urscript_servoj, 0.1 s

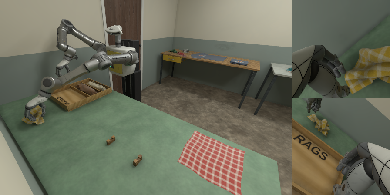R joints 127 61 -121 115 -101 48 -98, 577 -148 967, 0 0 -100, 100 4 0, 32, tips 15 26 134, 24 74 135, 7 75 136, -11 75 132. L joints 97 32 -116 56 93 -30 48, 908 156 874, 7 -1 -100, -99 13 -7, 28, tips 15 -29 134, 25 -73 135, 7 -73 135, -12 -74 132. Torso joints 604. Base. Camera 1033 1089 1410, -70 -51 -50, -60 80 3
servoj([2.2104, 1.0642, -2.1041, 2.0048, -1.7702, 0.8303, -1.7147]) # right
rq_move(176) # right
set_thumb([0.015, 0.026, 0.134]) # right
set_index([0.024, 0.074, 0.135]) # right
set_middle([0.007, 0.075, 0.136]) # right
set_ring([-0.011, 0.075, 0.132]) # right
servoj([1.6948, 0.5552, -2.0209, 0.9760, 1.6148, -0.5275, 0.8316]) # left
rq_move(186) # left
set_thumb([0.015, -0.029, 0.134]) # left
set_index([0.025, -0.073, 0.135]) # left
set_middle([0.007, -0.073, 0.135]) # left
set_ring([-0.012, -0.074, 0.132]) # left
set_torso([0.604])
set_base([0.000, 0.000, 0.0000])

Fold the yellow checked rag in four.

rq_move(177) # right
set_thumb([0.014, 0.026, 0.134]) # right
set_middle([0.007, 0.075, 0.135]) # right
set_ring([-0.011, 0.074, 0.132]) # right
servoj([1.6663, 0.5199, -1.9921, 0.9104, 1.6399, -0.5377, 0.7739]) # left
rq_move(183) # left
set_thumb([0.015, -0.028, 0.134]) # left
set_middle([0.007, -0.074, 0.135]) # left
set_base([0.000, 0.000, 0.0001])
